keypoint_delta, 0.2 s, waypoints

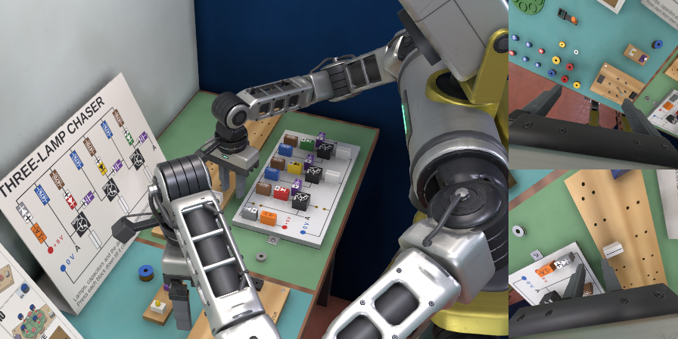R -43 879 996, 0 100 0, -82 1 57, 30. L -87 697 565, 0 100 0, 12 0 99, 110. Base. Camera 1704, 0 64 77, 100 -1 0

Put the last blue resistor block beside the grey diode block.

R452500475482500485516500515 L500500500
